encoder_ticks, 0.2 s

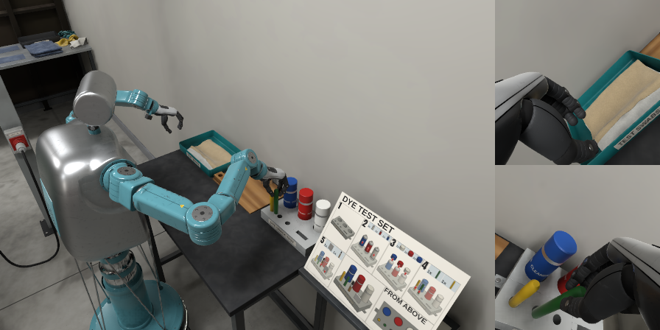R joints 82 73 -69 110 54 -71 55, 542 -401 162, 8 -2 -100, 96 -26 9, 9, tips 16 33 124, 21 57 125, 4 57 125. L joints 86 66 -68 138 54 -81 65, 460 230 191, 14 -1 -99, -99 9 -14, 33, tips 15 -23 124, 21 -71 125, 4 -71 125. Torso joints 289. Base. Camera -149 -1219 1038, 47 67 -57, 80 -60 -4
2981,2883,1262,3302,2665,1245,2670,9,16,33,124,21,57,125,4,57,125,3021,2801,1273,3616,2659,1123,2789,33,15,-23,124,21,-71,125,4,-71,125,289,0,0,2048

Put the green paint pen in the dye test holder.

2976,2865,1260,3266,2656,1260,2658,0,15,46,120,20,51,122,4,51,122,3021,2801,1273,3616,2659,1123,2789,33,15,-23,124,21,-70,125,4,-71,125,289,0,0,2048
